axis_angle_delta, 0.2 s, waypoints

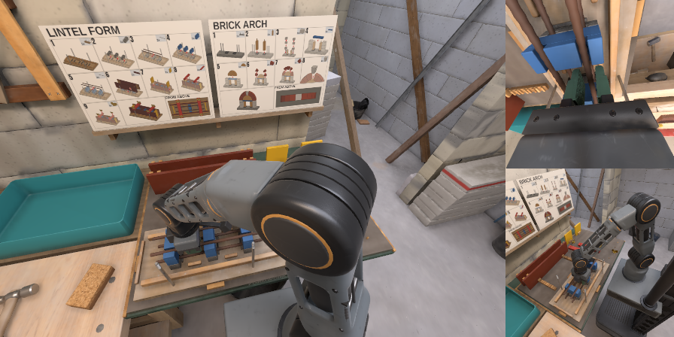R 319 257 119, 0 -1 -100, -100 -2 0, 21. Base. Head -12 44. Camera 21 150 677, 70 -15 -69, -21 -98 0

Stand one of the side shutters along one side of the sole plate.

position: 1.9 -0.3 2.1; rotation: 0.51 -0.14 -0.85 0.6
